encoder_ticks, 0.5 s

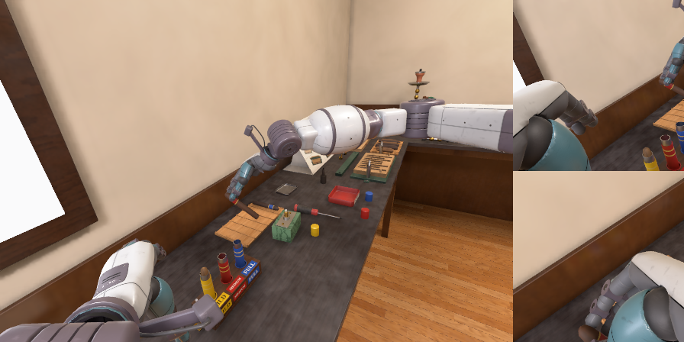R joints 108 50 -84 105 56 -60 123, 842 -138 213, 25 67 -70, 72 -62 -33, 14, tips 22 40 154, 33 74 155, 9 74 155. L joints 54 71 -23 130 63 -45 34, 646 228 265, 27 -37 -89, -86 32 -40, 119, tips 22 14 152, 30 -130 154, 6 -130 154. Torso joints 440. Base. Camera 327 346 592, 59 -70 -40, -79 -61 -10
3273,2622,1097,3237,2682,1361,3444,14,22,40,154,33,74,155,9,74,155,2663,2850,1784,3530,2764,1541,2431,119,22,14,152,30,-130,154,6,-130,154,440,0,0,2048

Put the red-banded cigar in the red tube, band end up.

3205,2667,1150,3310,2648,1593,3421,0,22,48,152,33,71,154,9,72,154,2665,2850,1784,3530,2765,1539,2431,119,22,14,152,30,-130,154,6,-130,154,439,0,0,2048
